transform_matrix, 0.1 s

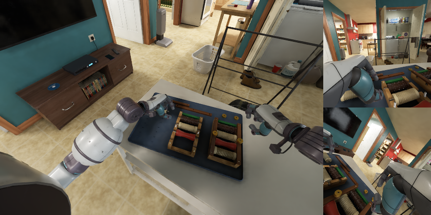R 640 -207 961, 34 17 -92, 83 41 38, 11, tips 24 36 134, 26 81 135, 8 55 93. L 625 153 890, 24 -52 -82, -97 -4 -26, 18, tips 21 -31 154, 23 -85 155, 9 -54 92. Camera 171 29 1472, 61 23 -76, 36 -93 0
right matrix: -0.439 0.831 0.341 0.640 0.899 0.405 0.168 -0.207 0.001 0.380 -0.925 0.961; gripper: 0.011; thumb: 0.024 0.036 0.134; index: 0.026 0.081 0.135; middle: 0.008 0.055 0.093
left matrix: -0.101 -0.966 0.239 0.625 -0.855 -0.038 -0.517 0.153 0.509 -0.257 -0.822 0.890; gripper: 0.018; thumb: 0.021 -0.031 0.154; index: 0.023 -0.085 0.155; middle: 0.009 -0.054 0.092

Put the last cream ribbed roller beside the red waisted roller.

right matrix: -0.439 0.831 0.341 0.640 0.898 0.405 0.169 -0.208 0.002 0.381 -0.925 0.961; thumb: 0.024 0.036 0.133; index: 0.025 0.081 0.135; middle: 0.008 0.054 0.093
left matrix: -0.068 -0.986 0.152 0.655 -0.854 -0.021 -0.520 0.200 0.516 -0.165 -0.841 0.891; middle: 0.009 -0.054 0.093
